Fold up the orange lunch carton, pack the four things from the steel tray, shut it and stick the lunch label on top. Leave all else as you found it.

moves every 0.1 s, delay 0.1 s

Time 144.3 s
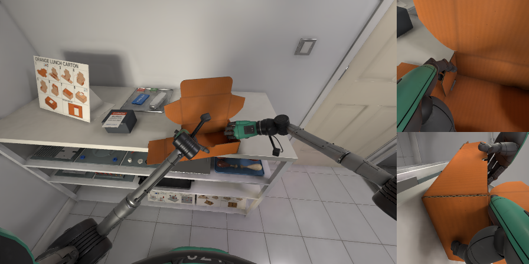C545 R538625367469572562406485470010t517535624i521558624m504561624r487558622l473561609e602569272 L495618352541583537570497429096t514533610i521377613m504372612r488376610l471380590e435604258 E503543

R497498503499506492500 Li488484485
R496496502497508490500i500499500r500498499
R497496501498506493500e505484505
Lt499499500
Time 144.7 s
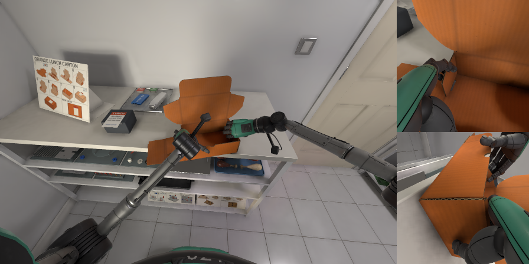C545 R538624366482577561403495478008t516536623i521559624m504560624r487558622l473560609e603564273 L494618351541583537571497429096t514534610i521377613m504372612r488376610l471380590e435604257 E503543

hold
Lt500499499
Li489485485
hold
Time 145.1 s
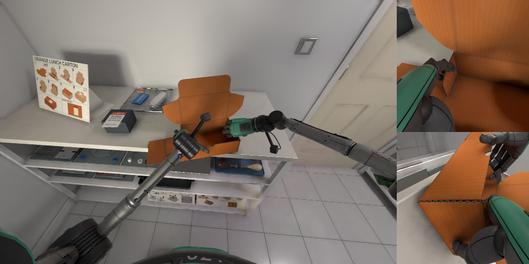C545 R538623366485578561402497480008t516536623i521558624m504560624r487558622l473560609e604562273 L494618351541583537571497429096t514534609i521377613m504372612r488376610l471380590e435604257 E503543

hold
Lt500499501
R500502502
R499506503499499500500
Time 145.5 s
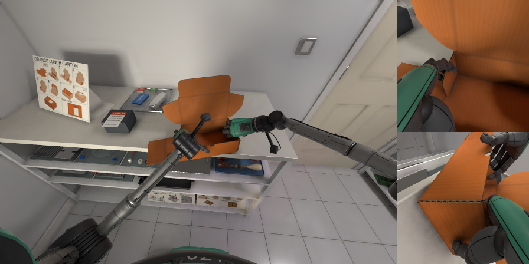C545 R538623366485578561402497480008t516536623i521558624m504560624r487558622l473560609e604562273 L494618351541583537571497429096t514534608i521378613m504372612r488376610l471380590e435604257 E503543

R499510504498497500500 Lt500501500
R498513504 Li488483485
R497515504498499499500 Lt500501499
R497515503
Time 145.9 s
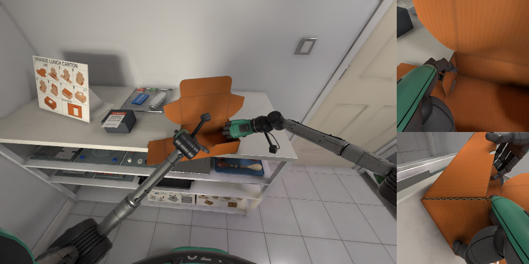C545 R538627368484579559403497477009t515535623i521558624m504560624r487557622l473560609e601565275 L494618351541583537571497429096t514535608i521378613m504372612r488376610l471380590e435604258 E503543

R498518502
R499517501500500499500 Li488483485
R500516501
hold
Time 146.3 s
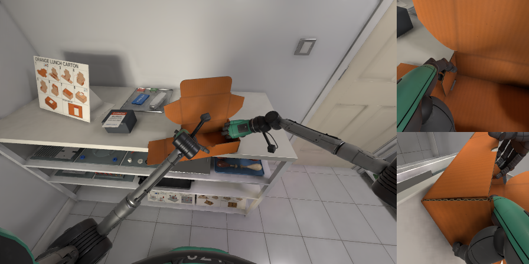C545 R538628369485580558402498478010t514534624i521558624m504560624r487557622l473560609e600565277 L495618352541583537570497429096t514536607i521378613m504372612r488376610l471380590e435604258 E503543

hold
R500511502t502510498i500498500 Li488483485
R500507502t503517494i500495498m500497499r500498499
R500506502t504522492i500492497m500496499
